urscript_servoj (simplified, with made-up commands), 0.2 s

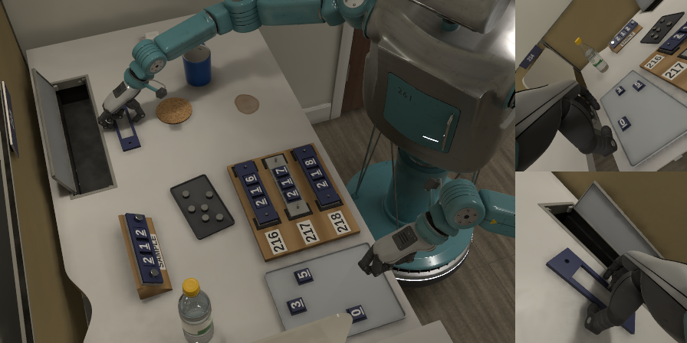R joints 69 65 -53 57 65 -49 20, 611 -624 2, 0 0 -100, 89 -46 0, 35, tips 15 12 112, 15 82 112, 6 44 74. L joints 95 49 -67 105 72 -72 24, 600 188 158, 0 0 -100, -87 50 0, 22, tips 16 -21 107, 16 -73 108, 7 -44 74. Torso joints 153. Base. Camera 1214 386 1228, -46 -40 -79, -66 75 0
right: servoj([1.2062, 1.1405, -0.9322, 1.0014, 1.1286, -0.8465, 0.3506])
right: rq_move(161)
right: set_thumb([0.015, 0.012, 0.112])
right: set_index([0.015, 0.082, 0.112])
right: set_middle([0.006, 0.044, 0.074])
left: servoj([1.6587, 0.8601, -1.1642, 1.8319, 1.2491, -1.2565, 0.4240])
left: rq_move(196)
left: set_thumb([0.016, -0.021, 0.107])
left: set_index([0.016, -0.073, 0.108])
left: set_middle([0.007, -0.044, 0.074])
set_torso([0.153])
set_base([0.000, 0.000, 0.0000])

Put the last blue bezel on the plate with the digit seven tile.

right: servoj([1.2040, 1.1366, -0.9323, 0.9959, 1.1286, -0.8423, 0.3489])
right: set_index([0.015, 0.082, 0.113])
left: set_index([0.016, -0.072, 0.108])
left: set_middle([0.007, -0.044, 0.073])
